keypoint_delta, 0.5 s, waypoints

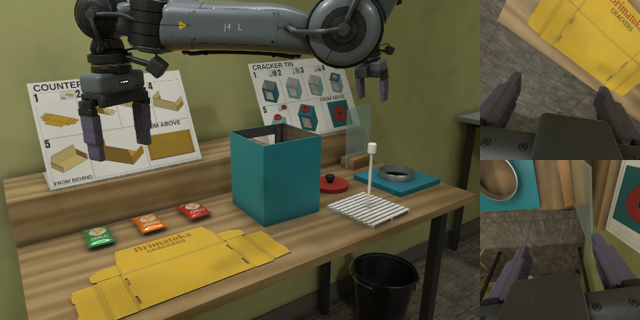R 442 241 1379, 17 98 13, -63 1 78, 77. L -208 187 667, 0 100 0, 53 0 85, 94. Base. Camera 1320, -1 31 95, 100 3 0

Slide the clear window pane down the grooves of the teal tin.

R499513499489499515509499487 B500500500
